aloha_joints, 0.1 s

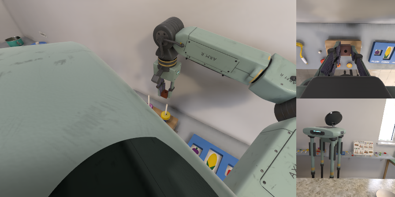R joints 2 107 -75 109 -75 98 -92, 499 374 174, 10 4 -99, 36 -93 0, 27. Torso joints 619. Base. Camera 201 67 552, 40 59 -70, 83 -56 0
[0.035, 1.876, -1.305, 1.896, -1.305, 1.715, -1.598, 0.23, 0.619, 0.000, 0.000, 0.000]

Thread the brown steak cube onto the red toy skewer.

[-0.078, 1.924, -1.297, 1.833, -1.266, 1.734, -1.544, 0.01, 0.619, 0.000, 0.000, 0.000]
